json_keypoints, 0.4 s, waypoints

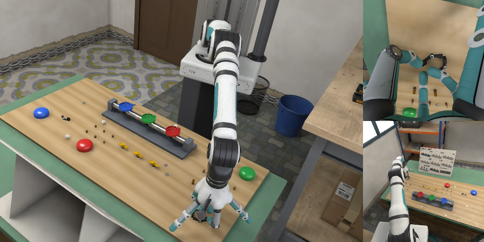R 762 218 33, 0 1 -100, -85 -53 0, 16, tips 0 -16 133, 113 -37 129, 10 13 132, -9 13 132, -113 -37 129. Base. Camera 1396 268 812, -78 -21 -58, -34 93 12
{"arm": {"points": [762.5, 217.6, 152.5, 777.4, 227.9, 32.5, 746.8, 209.0, 32.5], "thumb": [0.0, -16.1, 132.8], "index": [113.1, -36.8, 128.9], "middle": [9.7, 12.8, 132.4], "ring": [-9.5, 12.7, 132.3], "little": [-113.1, -36.8, 128.9]}, "base": [0.0, 0.0, 0.000]}

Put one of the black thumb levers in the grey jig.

{"arm": {"points": [762.9, 216.4, 133.9, 778.2, 226.8, 14.0, 747.3, 207.8, 13.9], "thumb": [0.0, -16.3, 132.9], "index": [112.4, -36.9, 128.6], "middle": [9.9, 13.0, 132.6], "ring": [-9.7, 12.8, 132.5], "little": [-112.4, -36.9, 128.6]}, "base": [0.0, 0.1, 0.000]}
